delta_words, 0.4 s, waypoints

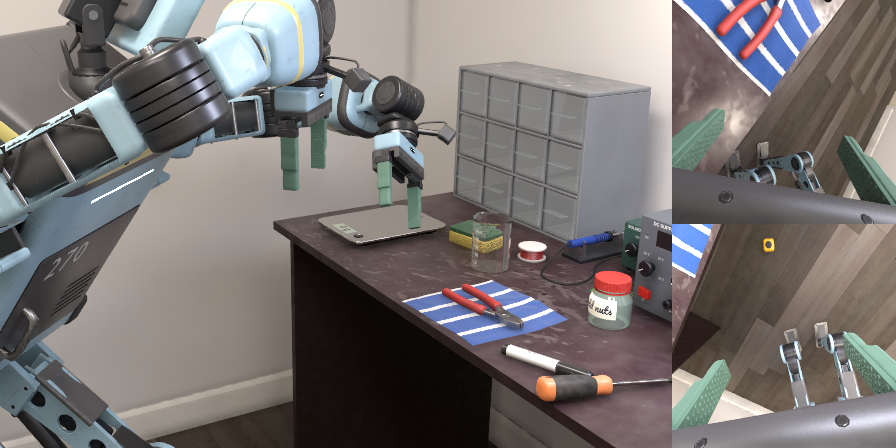R -43 313 1176, 0 100 0, -28 0 -96, 110. L 109 442 1392, -1 79 -62, -46 -55 -70, 110. Camera 1327, 0 32 95, 100 0 0

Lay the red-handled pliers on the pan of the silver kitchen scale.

R right 0 tipaway 0 L right 37 down 1 near 109 tipaway 5 cw 13 tipright 8
